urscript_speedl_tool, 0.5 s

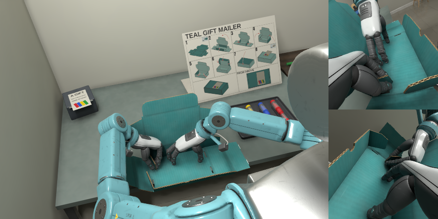R 22 799 617, 0 100 1, -100 0 0, 79, tips 14 3 125, 21 94 126, 4 101 125. L -93 797 601, 6 97 -24, -84 -8 -54, 0, tips 16 -39 125, 22 -51 125, 4 -52 124. Base. Camera 1666, -5 67 74, 100 7 0

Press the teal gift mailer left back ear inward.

speedl(in_tool([-0.002, 0.001, -0.067, 0.00, 0.00, 0.00]), a=5) # right
rq_move(45) # right
set_thumb([0.001, -0.002, -0.002]) # right
set_index([0.000, 0.001, -0.001]) # right
set_middle([0.000, -0.003, -0.001]) # right
speedl(in_tool([-0.001, -0.001, 0.004, 0.00, 0.00, 0.00]), a=5) # left
rq_move(253) # left
set_thumb([0.000, 0.000, 0.000]) # left
set_index([0.000, 0.000, 0.000]) # left
set_middle([0.000, 0.000, 0.000]) # left
set_base([0.000, 0.000, 0.000])
